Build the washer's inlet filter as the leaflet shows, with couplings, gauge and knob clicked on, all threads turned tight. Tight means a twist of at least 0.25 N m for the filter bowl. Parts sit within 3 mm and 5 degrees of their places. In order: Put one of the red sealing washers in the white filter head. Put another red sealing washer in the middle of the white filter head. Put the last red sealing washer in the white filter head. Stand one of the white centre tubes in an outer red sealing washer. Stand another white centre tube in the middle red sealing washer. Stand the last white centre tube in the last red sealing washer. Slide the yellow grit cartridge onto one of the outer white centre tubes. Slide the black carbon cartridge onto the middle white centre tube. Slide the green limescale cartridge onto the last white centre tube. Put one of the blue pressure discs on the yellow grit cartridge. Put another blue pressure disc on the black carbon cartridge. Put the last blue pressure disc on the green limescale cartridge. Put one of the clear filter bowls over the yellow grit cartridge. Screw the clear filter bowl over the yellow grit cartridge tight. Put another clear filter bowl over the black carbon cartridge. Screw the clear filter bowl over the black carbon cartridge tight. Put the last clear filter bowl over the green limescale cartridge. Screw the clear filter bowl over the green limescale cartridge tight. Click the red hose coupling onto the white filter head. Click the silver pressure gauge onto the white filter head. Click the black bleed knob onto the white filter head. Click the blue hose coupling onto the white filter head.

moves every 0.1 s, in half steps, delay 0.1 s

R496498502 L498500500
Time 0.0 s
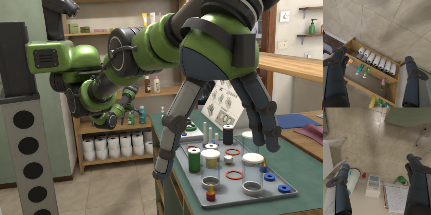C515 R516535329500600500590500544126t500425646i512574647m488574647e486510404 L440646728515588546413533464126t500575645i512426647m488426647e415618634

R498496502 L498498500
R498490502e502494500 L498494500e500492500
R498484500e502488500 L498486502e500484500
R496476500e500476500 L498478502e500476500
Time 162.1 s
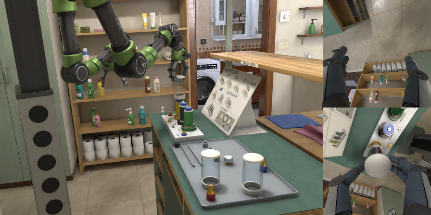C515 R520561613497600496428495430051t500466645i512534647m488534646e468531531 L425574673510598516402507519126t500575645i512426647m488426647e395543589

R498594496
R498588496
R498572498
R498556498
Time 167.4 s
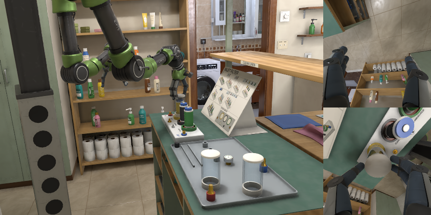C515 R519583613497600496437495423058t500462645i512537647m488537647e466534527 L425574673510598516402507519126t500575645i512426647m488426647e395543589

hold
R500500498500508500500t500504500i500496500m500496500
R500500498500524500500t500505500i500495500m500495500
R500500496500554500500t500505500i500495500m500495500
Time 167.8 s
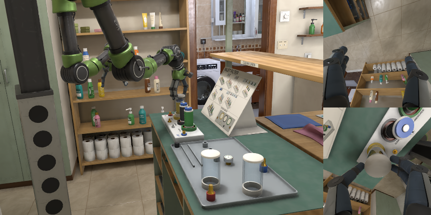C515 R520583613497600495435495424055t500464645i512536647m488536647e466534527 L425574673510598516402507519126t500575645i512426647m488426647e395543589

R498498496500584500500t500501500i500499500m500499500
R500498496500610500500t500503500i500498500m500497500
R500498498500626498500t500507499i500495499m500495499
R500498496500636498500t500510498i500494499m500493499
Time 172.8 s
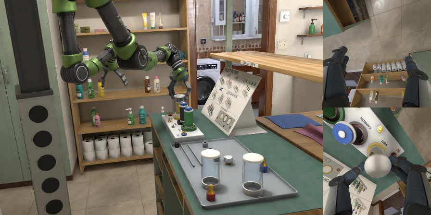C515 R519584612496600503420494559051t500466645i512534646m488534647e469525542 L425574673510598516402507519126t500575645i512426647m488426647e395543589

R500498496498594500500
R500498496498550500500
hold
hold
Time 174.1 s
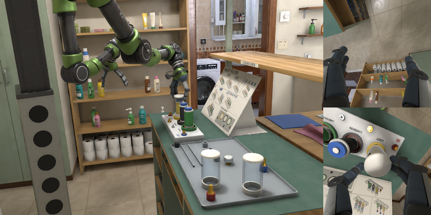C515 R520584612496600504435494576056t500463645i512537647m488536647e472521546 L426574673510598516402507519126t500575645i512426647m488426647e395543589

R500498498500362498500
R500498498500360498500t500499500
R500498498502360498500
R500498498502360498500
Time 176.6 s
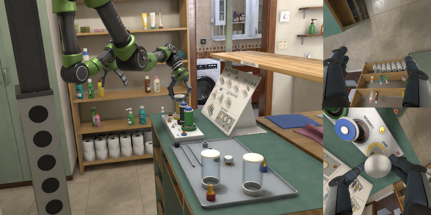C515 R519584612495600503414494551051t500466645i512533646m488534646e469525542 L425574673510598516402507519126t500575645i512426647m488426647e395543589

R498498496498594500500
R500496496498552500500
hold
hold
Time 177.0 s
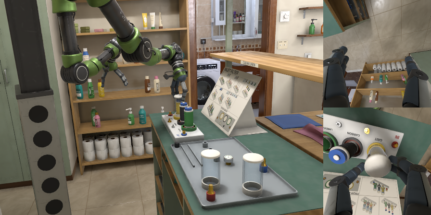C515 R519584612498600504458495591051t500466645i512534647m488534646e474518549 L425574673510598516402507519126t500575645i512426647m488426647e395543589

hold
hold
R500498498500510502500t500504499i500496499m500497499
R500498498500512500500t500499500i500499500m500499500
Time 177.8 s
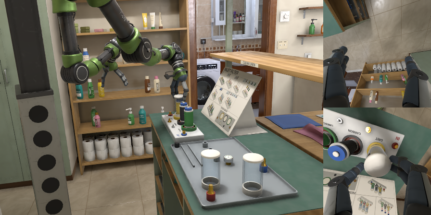C515 R520584612497600504442495582056t500463645i512536647m488536646e474518548 L425574673510598516402507519126t500575645i512426647m488426647e395543589

R500498498500362500500m500499500
R500498498500360498500m500499500
R500498498500360498500t500499500
R498498498502360498500
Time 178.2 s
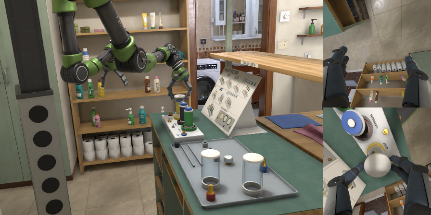C515 R519584613494600500401494514057t500463645i512537647m488537646e468527539 L425574673510598516402507519126t500575645i512426647m488426647e395543589

R498498498502362500500
R500498498502368500500
R500498498504394498500
R500498498504426498500
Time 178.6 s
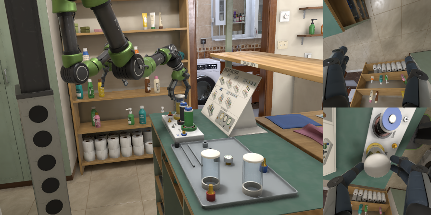C515 R519584613495600495421493440058t500462645i512537647m488537646e466532530 L425574673510598516402507519126t500575645i512426647m488426647e395543589

R500500498504460498500
R500498498
hold
hold
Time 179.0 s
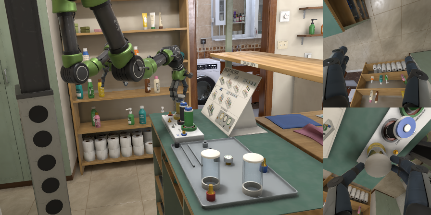C515 R519584613497600496437495422058t500462645i512537647m488537646e466534527 L425574673510598516402507519126t500575645i512426647m488426647e395543589

hold
R498498498500510502500t500504500i500496500m500496500
R498500498500524502500t500505500i500495500m500495500
R500500496498554500500i500495500
R500500496498584500500t500501500i500499500m500499500
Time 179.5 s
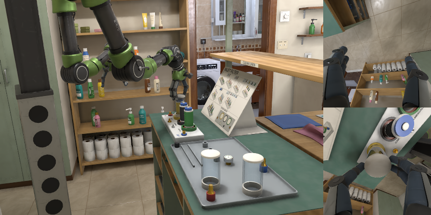C515 R519584613496600496431495427053t500465645i512535647m488535646e466534527 L425574673510598516402507519126t500575645i512426647m488426647e395543589

R500498496500610500500t500504500i500498500m500498500
R500500496500626498500t500507499i500495499m500495500
R500498496500636498500t500510498i500494499m500493499
R500498496498640498500
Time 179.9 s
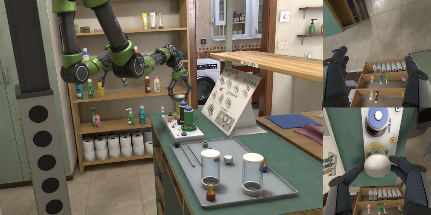C515 R519584612494600499402494482052t500465645i512534647m488534647e466532532 L425574673510598516402507519126t500575645i512426647m488426647e395543589

R500498496498640498500t500510498i500493499m500493499
R498498496498640498500
R498498496498640500500t500509499
R498498496498632500500
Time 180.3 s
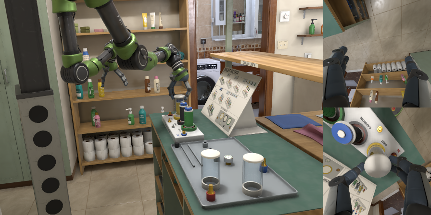C515 R519584612495600503414494551051t500466645i512534647m488534646e469525542 L425574673510598516402507519126t500575645i512426647m488426647e395543589

R498498496498594500500
R500498496498550500500
R500498496
hold
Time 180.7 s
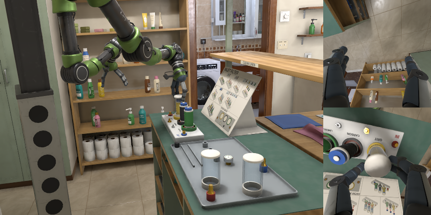C515 R519584612498600504459496591051t500466645i512534647m488534646e474518549 L425574673510598516402507519126t500575645i512426647m488426647e395543589

hold
hold
R500498498500512502500t500504499i500496499m500496499
R498498498500514502500t500499500i500499500m500499500
R500498498502474500500t500498500i500501500m500501500
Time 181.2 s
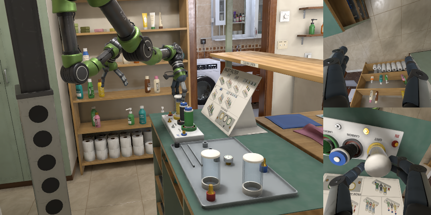C515 R519584612498600504461496592051t500466645i512534647m488535646e475517549 L425574673510598516402507519126t500575645i512426647m488426647e395543589

R500498498502422500500t500497500i500503500m500503500
R500498498502384500500
R498498498500368500500m500501500
R498498498500362500500t500499500
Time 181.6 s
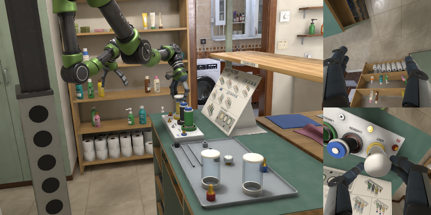C515 R520584612496600504442494581056t500464645i512536647m488536646e472521546 L426574673510598516402507519126t500575645i512426647m488426647e395543589

R500498498500360498500
R500498498500360498500t500499500
R500498498502362498500
R500498498502362498500
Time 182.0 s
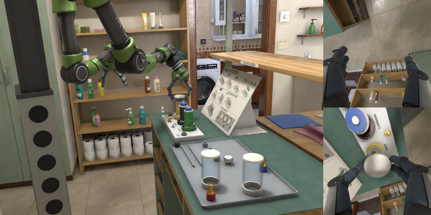C515 R519584613494600499400494504058t500462645i512537647m488537646e467529536 L425574673510598516402507519126t500575645i512426647m488426647e395543589

R500498498502366498500
R500498500504394498500
R500498500504426498500
R498500498502460500500
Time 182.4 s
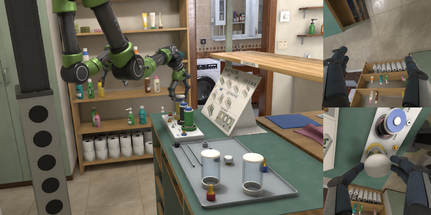C515 R519584613496600495425494434058t500462645i512537647m488537646e466533528 L425574673510598516402507519126t500575645i512426647m488426647e395543589

hold
hold
hold
hold
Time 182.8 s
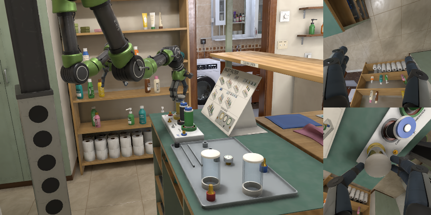C515 R519584613497600495438495422058t500462645i512537647m488537646e466534527 L425574673510598516402507519126t500575645i512426647m488426647e395543589

R498498498500510500500t500504500i500496500m500496500
R500498498500524500500t500505500i500495500m500495500
R500498496500554500500t500505500i500495500m500495500
R500498496500584500500t500501500i500499500m500499500
R500498496500610500500t500504500i500498500m500497500
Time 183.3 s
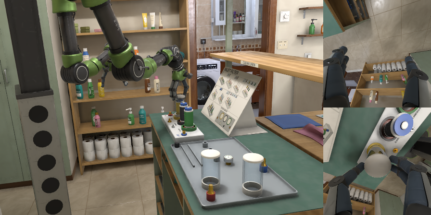C515 R519584613496600496432494427053t500465645i512535647m488535647e466533528 L425574673510598516402507519126t500575645i512426647m488426647e395543589

R500500496500626498500t500508499i500495499m500495499
R500498496500636498500t500510498i500494499m500493499
R500498496498640498500i500494499
R500498496498640498500t500510498i500493499m500492499
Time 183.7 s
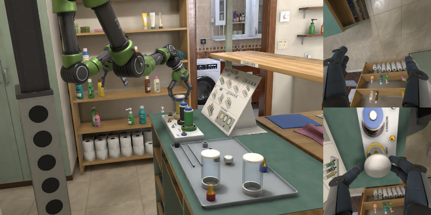C515 R519585612494600499401494492052t500465645i512534647m488534647e467530534 L425574673510598516402507519126t500575645i512426647m488426647e395543589

R498498496498640498500
R498498496498640498500
R498498496498632500500
R498498496498594500500
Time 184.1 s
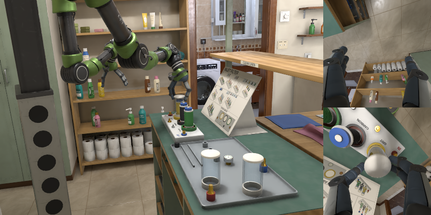C515 R519585612496600504426495567051t500466645i512534647m488534646e471522544 L425574673510598516402507519126t500575645i512426647m488426647e395543589

hold
R500496496
R500496496500506502500
hold
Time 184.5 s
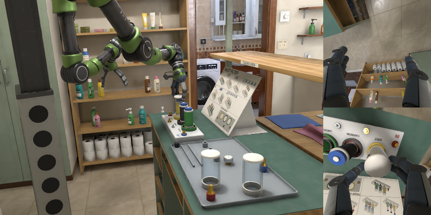C515 R519585612498600504459496591051t500466645i512534647m488534646e474517549 L425574673510598516402507519126t500575645i512426647m488426647e395543589

hold
hold
R498498498500510500500t500504499i500496499m500496499
R498498498500512500500t500499500i500499500m500499500
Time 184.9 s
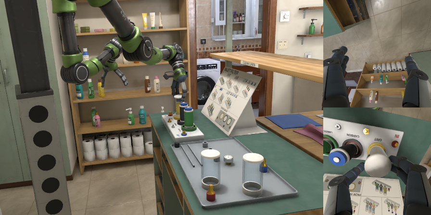C515 R519585612498600504460495592051t500466645i512534647m488534647e475517549 L425574673510598516402507519126t500575645i512426647m488426647e395543589

R500498498500474500500t500498500i500501500m500501500
R500498498502424500500t500498500i500503500m500503500
R500498498502384500500
R498498498500366500500t500499500m500501500
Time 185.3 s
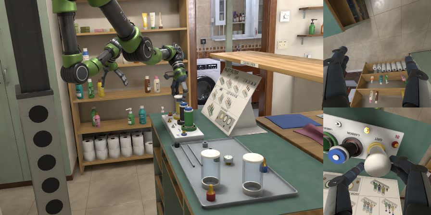C515 R520585612497600504450495586055t500464645i512536647m488536647e474518548 L425574673510598516402507519126t500575645i512426647m488426647e395543589

R500498498500362500500
R500498498500360498500t500499500
R500498498500360498500
R498498498502360498500
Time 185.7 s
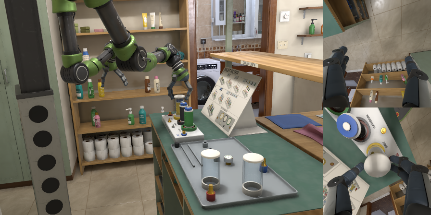C515 R519585613494600500403494525057t500463645i512537647m488537647e468527539 L425574673510598516402507519126t500575645i512426647m488426647e395543589

R498498498502362498500
R500498498504368498500
R500498500504394498500
R502498500504426498500
